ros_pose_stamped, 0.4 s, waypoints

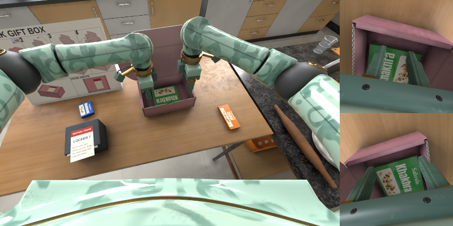R 532 -73 906, 0 0 -100, -98 -18 0, 74. L 499 94 883, 0 1 -100, 97 26 0, 36. Base. Head 0 60. Camera 141 1 1336, 50 0 -87, 0 -100 0
right_pose: {position: {x: 0.5317, y: -0.0731, z: 0.9065}, orientation: {x: -0.768, y: 0.641, z: 0.000, w: 0.001}}
right_gripper: {position: 0.0735}
left_pose: {position: {x: 0.4987, y: 0.0940, z: 0.8828}, orientation: {x: -0.608, y: -0.794, z: -0.003, w: 0.002}}
left_gripper: {position: 0.0359}
base: {forward: 0.0000, left: 0.0000, turn_left: 0.000}
head: {pan: -0.001, tilt: 1.052}

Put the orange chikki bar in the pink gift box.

right_pose: {position: {x: 0.4847, y: -0.1476, z: 0.9166}, orientation: {x: -0.560, y: 0.829, z: 0.004, w: -0.002}}
left_pose: {position: {x: 0.4839, y: 0.1284, z: 0.9270}, orientation: {x: -0.608, y: -0.794, z: 0.006, w: -0.007}}
left_gripper: {position: 0.0299}
head: {pan: -0.003, tilt: 1.051}
